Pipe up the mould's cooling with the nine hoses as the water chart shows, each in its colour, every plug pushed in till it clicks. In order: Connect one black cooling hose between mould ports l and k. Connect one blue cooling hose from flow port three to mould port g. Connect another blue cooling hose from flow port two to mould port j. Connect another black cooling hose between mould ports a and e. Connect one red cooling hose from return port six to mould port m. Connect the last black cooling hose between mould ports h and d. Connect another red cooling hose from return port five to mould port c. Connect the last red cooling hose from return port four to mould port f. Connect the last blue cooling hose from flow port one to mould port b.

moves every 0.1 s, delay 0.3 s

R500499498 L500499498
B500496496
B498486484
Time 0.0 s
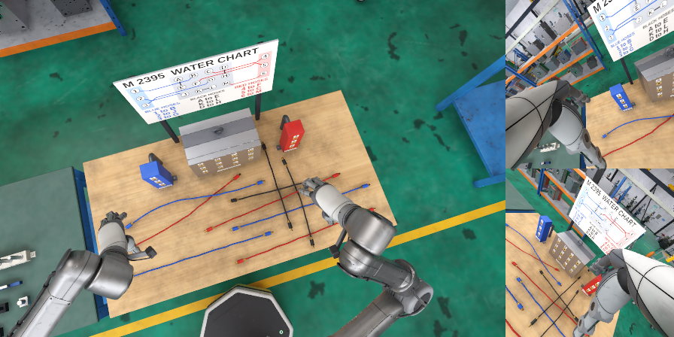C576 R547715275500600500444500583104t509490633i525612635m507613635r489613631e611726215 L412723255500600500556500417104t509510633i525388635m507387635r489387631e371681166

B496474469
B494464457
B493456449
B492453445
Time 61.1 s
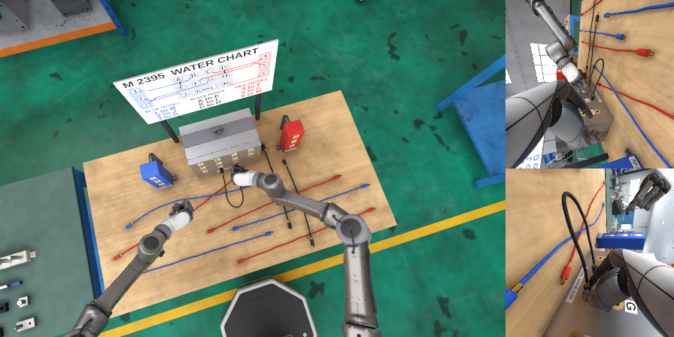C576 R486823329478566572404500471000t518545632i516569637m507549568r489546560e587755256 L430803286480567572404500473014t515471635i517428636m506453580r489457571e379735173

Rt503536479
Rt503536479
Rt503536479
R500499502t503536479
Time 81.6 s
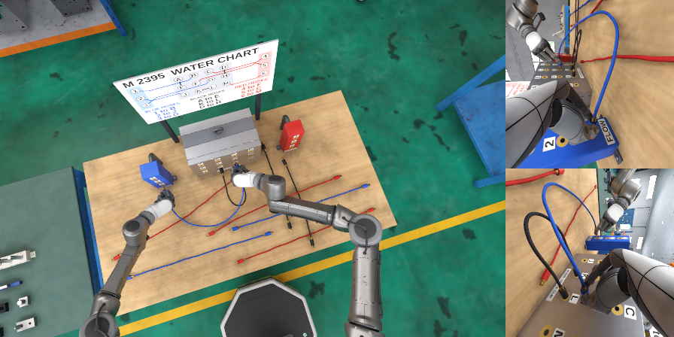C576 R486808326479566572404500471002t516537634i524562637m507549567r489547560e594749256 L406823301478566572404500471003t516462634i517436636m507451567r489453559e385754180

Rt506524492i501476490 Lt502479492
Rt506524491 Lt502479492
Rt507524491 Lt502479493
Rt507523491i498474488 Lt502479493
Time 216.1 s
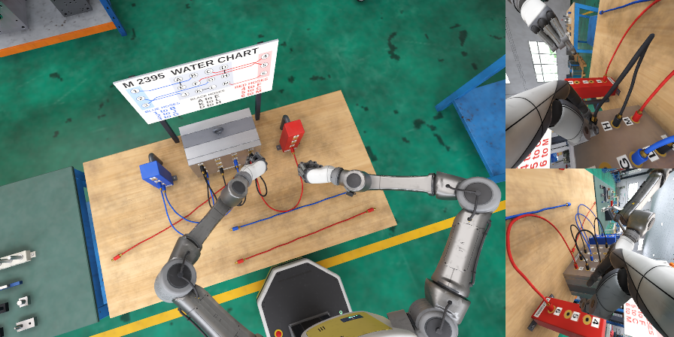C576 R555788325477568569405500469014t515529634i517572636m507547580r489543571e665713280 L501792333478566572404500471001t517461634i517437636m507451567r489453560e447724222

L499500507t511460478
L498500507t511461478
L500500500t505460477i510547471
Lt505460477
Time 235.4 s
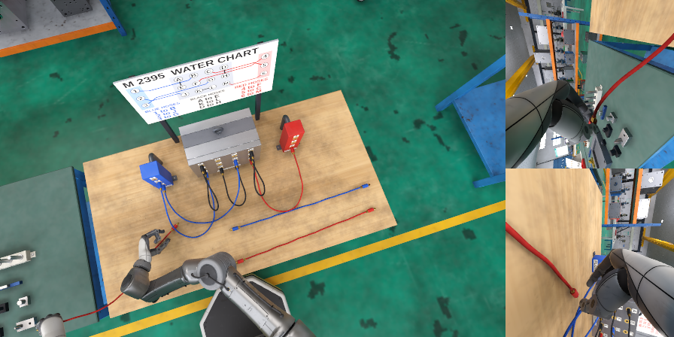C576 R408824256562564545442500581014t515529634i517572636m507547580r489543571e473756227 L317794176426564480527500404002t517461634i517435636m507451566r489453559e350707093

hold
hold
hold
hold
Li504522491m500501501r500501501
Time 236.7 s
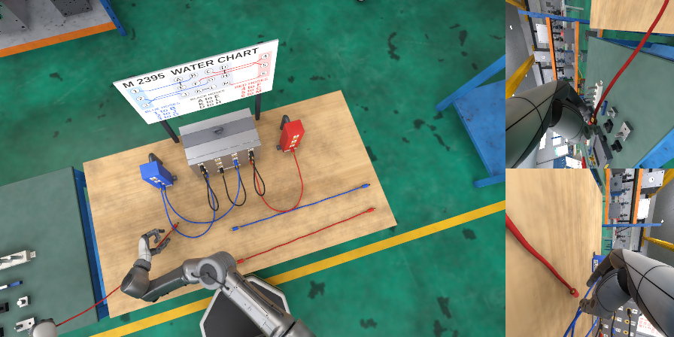C576 R408824256562564545442500581014t515529634i517572636m507547580r489543571e473756227 L310793170426564479527500404002t517461634i517436636m507452568r489454560e352706088

L496498495t504479492i504522491
Li498523490
Lt505480492i494524489
Lt506479493i502522491
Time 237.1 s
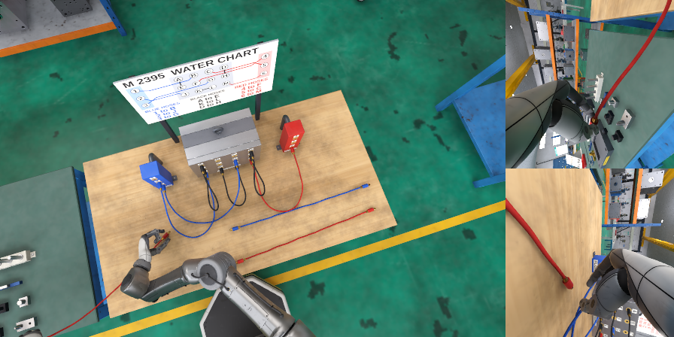C576 R408824256562564545442500581014t515529634i517572636m507547580r489543571e473756227 L303792163426564479527500404000t517461634i528437636m507451568r489453560e357704081

Lt506478492
Lt506478492
L502498500t506478492
Lt506478492
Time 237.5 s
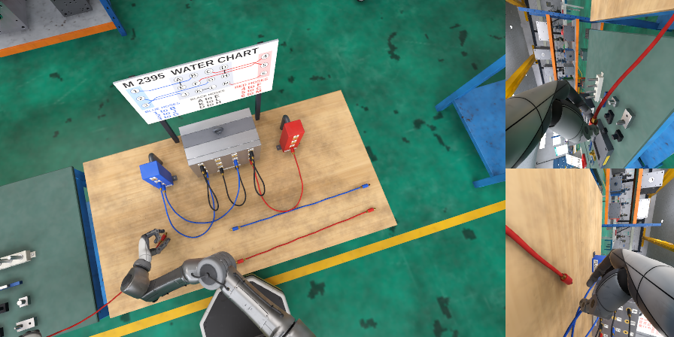C576 R408824256562564545442500581014t515529634i517572636m507547580r489543571e473756227 L303792163426564479527500404002t517462634i520436636m507451568r489453560e357704081

Lt506478492
Lt507478492
Lt507478492
Lt507478492
Lt507478492
Lt508478492
Lt508478492
R501499499500498500500 Lt508478492
R499501498500495500500 Lt508478492
R498504496500491500500e505508503 Lt508478492
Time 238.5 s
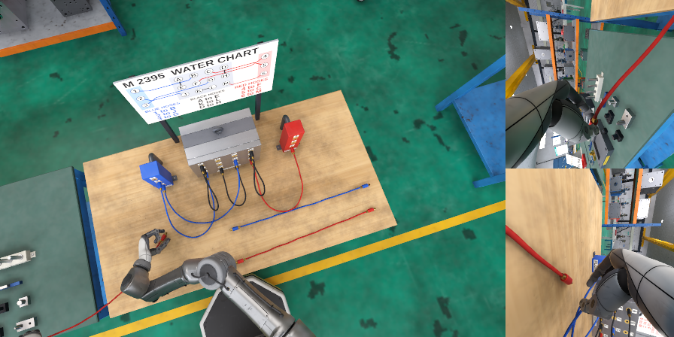C576 R408824256562564545442500581014t515529634i517572636m507547580r489543571e473756227 L303792163426564479527500404002t517462634i520436636m507451568r489453560e357704081

R497506495500487500500e511513507 Lt509478492
R496507495500485500500e513513508 Lt509478492i501523491
R495507495499485500500e513515507 Lt509478492
R496509495499485501500e513516507 Lt509478492
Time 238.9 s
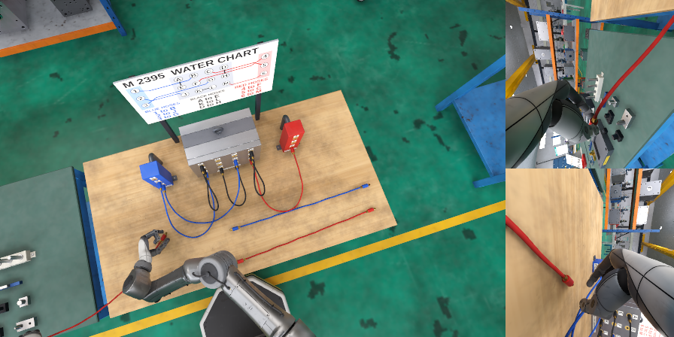C576 R407825255559564550435500576014t515529634i517572636m507547580r489543571e475757228 L303792163426564479527500404002t517462634i520436636m507451568r489453560e357704081

R497513496500488501500e510516503 Lt509478492i502522491
R499515497500492500500t500501501i500497500e505514499 Lt509478492
R500514499500496500500t501503501i500495500e503514496 Lt509478492
R501510500t501504501i500494500e502514495 Lt510478492
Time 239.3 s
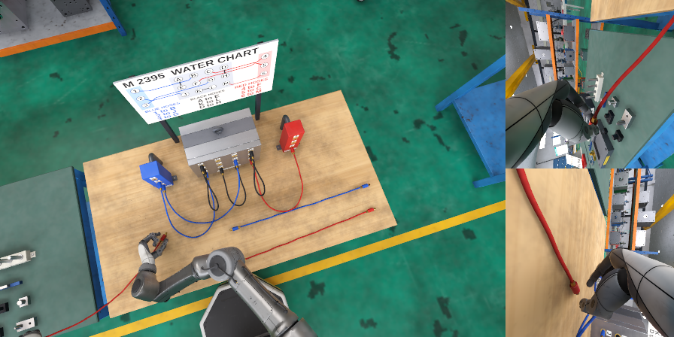C576 R404829254546564561420500560014t515529634i517572636m507547580r489543571e481763232 L303792163426564479527500404002t517462634i519436636m507451568r489453560e357704081

Rt501505500i500494500e502511496 Lt509478492
R502501499t501506500i501494500 Lt509478492
Rt501506500i501492500 Lt509478492
Rt501505500i501491499 Lt509478492
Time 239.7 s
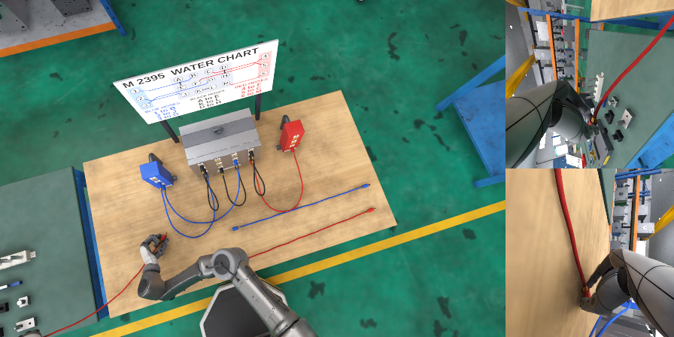C576 R403835253541564565415500553009t515532635i516568636m507547580r489543571e483769232 L303792163426564479527500404002t517462634i517436636m507451568r489453560e357704081

Rt501505498i502490497 Lt509478492
Rt503522491i505474489m500500498r500500498 Lt509478492
R502499500t505538482i508460479m500500496r500500497 Lt509478492
R501496498t506543476i510454471r500500497 Lt509478492
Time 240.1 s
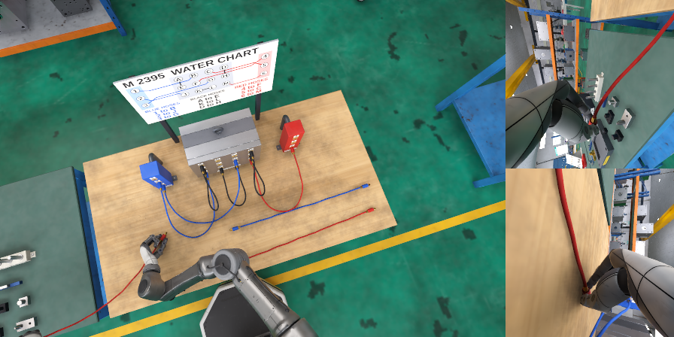C576 R403835253541564565415500553004t516536635i516566637m507547580r489543571e484770231 L303792163426564479527500404002t517462634i517436636m507451568r489453560e357704081

R500491496t506542477i508454471m500500497r500500497 Lt509478492
R499485496t505537481i508459476m500500497r500500497 Lt509479492
R499484495t503529487i507464483m500500497r500500497 Lt509479492
R500486496t502521492i505472488m500500497r500501497 Lt509479492
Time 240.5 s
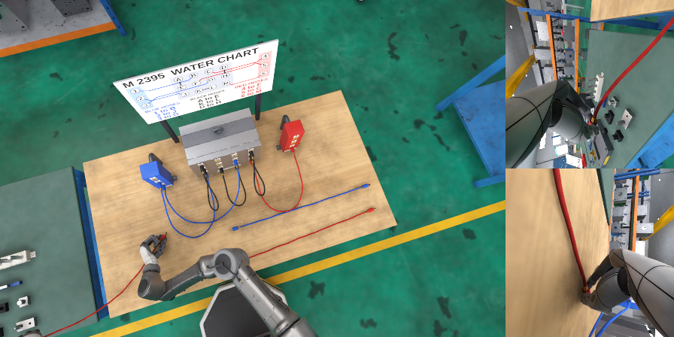C576 R403834253541564565415500553000t517539634i518564636m507547577r489543568e484770232 L303792163426564479527500404002t517462634i517436636m507451568r489453560e357704081

R500492498t502519493i505475490m500500497r500501497 Lt509478492
Rt502520493m500500497r500501497 Lt509479492
R501499499t502521492m500500497r500501497 Lt509479492
Rt502521492m500500497 Lt509479492
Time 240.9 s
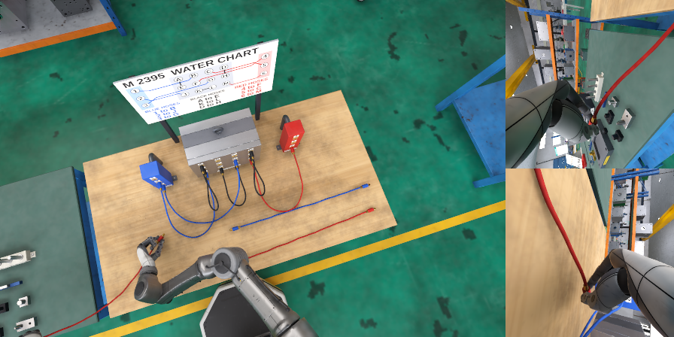C576 R402828252541565565415500553001t517539634i517564636m507548574r489544564e483767233 L303792163426564479527500404002t517462634i517436636m507451568r489453560e357704081

Rt502521492m500500497r500501499 Lt509479492
Rt502521492m500501498r500502499 Lt509479492
Rt502521492 Lt509479492
Rt502521492 Lt509479492
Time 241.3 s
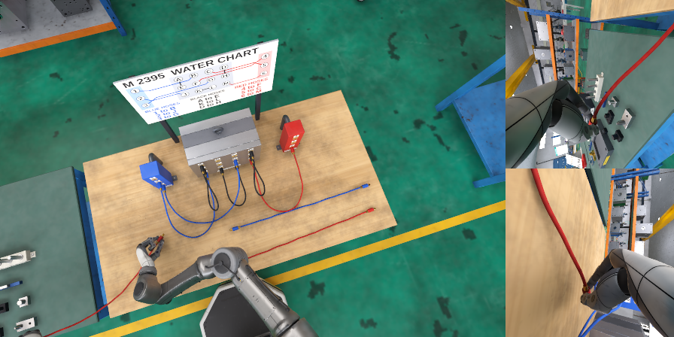C576 R402828251541564564415500553001t517538634i517564636m507548570r489545561e483767232 L303792163426564479527500404002t517462634i517436636m507451568r489453560e357704081

Rt502521492 Lt509479492
R502496499t502521492 L502499504500501500500t509479492
R504489500t502521492 L504498516500504500500t509479492
R507481502500499500500t502521492 L506497530500506500500t509479492
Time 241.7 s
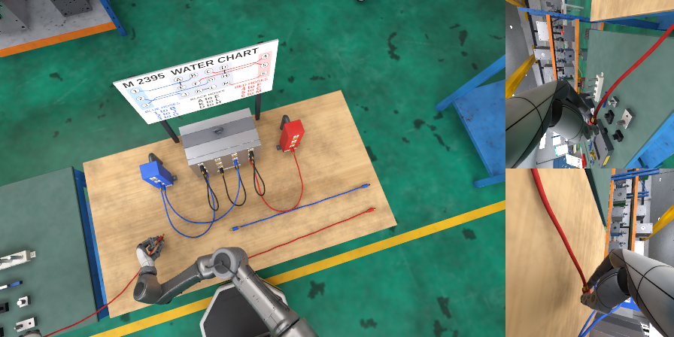C576 R402828251541564565415500553002t517538634i517564636m507549568r489547560e483767232 L303792163426564479527500404002t517462634i517436636m507451568r489453560e357704081

R509474503t502521492 L507496542500508500500t508479492
R510471504501499500500t503523491i505474489 L509496549501510500500t508479492
R511470503501498500500t503527489i505469486 L511496551501511500500t508479493
R512470503500498500500t504532486i507465483e510482514 L513495549500510501500t509475490i505526488
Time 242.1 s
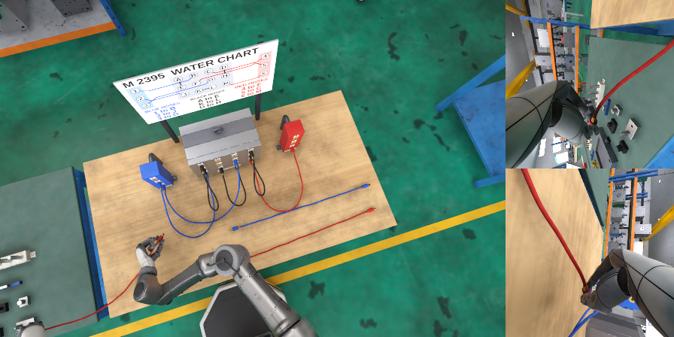C576 R404822252540564565415500552002t517538634i517564636m507549568r489547560e485765235 L304792173425564484520500402002t517462634i517436636m507451568r489453560e355705085

R515470505500498500500t505536482i508461479e512481515 L518493548500511501500t509470487i506530485
R518473507500498500500t505540479i508458475e517483516 L523492546501511500500t509469486i506530485
R521474509500497500500t506543476i509455472 L526491544501511500500t508476491i504523490m500500499
R522475510500497499500t506542477i510455472 L529490543500511500500t508479492i504521491
